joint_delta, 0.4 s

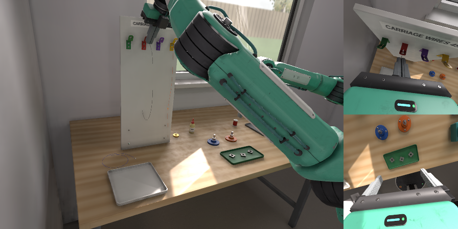R joints 99 5 -80 80 -83 102 -103, 571 86 1002, 0 0 -100, 0 -100 0, 110. L joints -35 134 54 61 103 -85 -161, 689 531 1277, 50 19 -85, 23 -97 -8, 1. Torso joints 508. Camera -126 730 1326, 86 -33 -38, -33 -94 8

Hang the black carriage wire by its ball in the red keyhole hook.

R500500500499500500500500 L507454512579443572554504
